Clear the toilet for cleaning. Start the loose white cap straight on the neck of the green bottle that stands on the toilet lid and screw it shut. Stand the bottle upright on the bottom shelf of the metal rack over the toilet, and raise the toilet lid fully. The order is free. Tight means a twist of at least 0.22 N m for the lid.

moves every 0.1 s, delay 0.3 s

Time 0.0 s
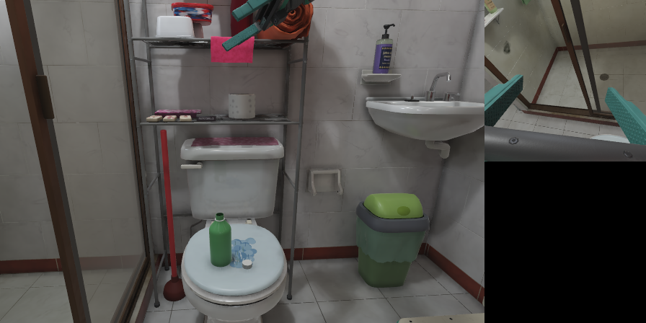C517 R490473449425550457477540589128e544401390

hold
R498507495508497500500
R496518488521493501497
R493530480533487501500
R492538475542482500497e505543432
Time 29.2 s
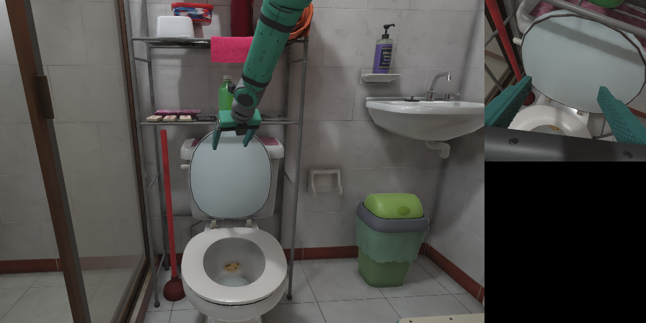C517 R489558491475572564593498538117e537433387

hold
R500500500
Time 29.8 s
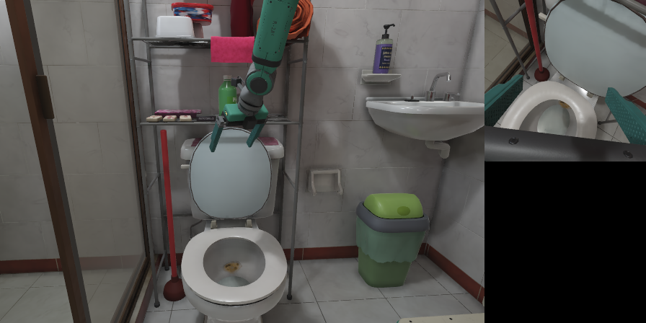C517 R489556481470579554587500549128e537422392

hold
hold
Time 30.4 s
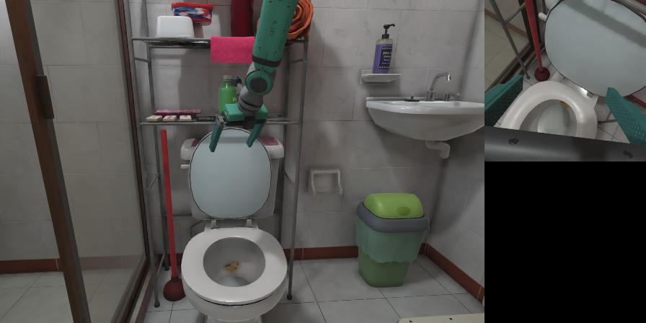C517 R490556481470579554587500549128e537422393

hold
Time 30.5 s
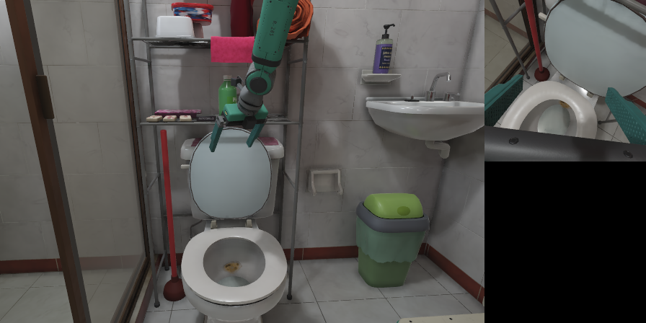C517 R490556481470579554587500549128e537422393

hold
hold
hold
hold
hold
hold
hold
hold
hold
hold
hold
hold
hold
hold
hold
hold
hold
hold
hold
hold
hold
hold
hold
hold
hold
hold
hold
hold
R500500500
hold
R500500500
R500500501
hold
hold
hold
hold
hold
hold
hold
hold
hold
hold
hold
hold
hold
hold
hold
hold
hold
hold
hold
hold
R501499499
R500500499
hold
R499500499
hold
hold
hold
R501500501
hold
hold
hold
hold
R500500500
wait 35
R500499500
hold
R500500501
hold
hold
R500500500
hold
R500500499
hold
hold
hold
hold
hold
hold
hold
hold
hold
hold
hold
hold
hold
R500499500
R500500500
R500500500
R499500499
hold
hold
hold
R501500501
hold
hold
hold
hold
R500500500
done
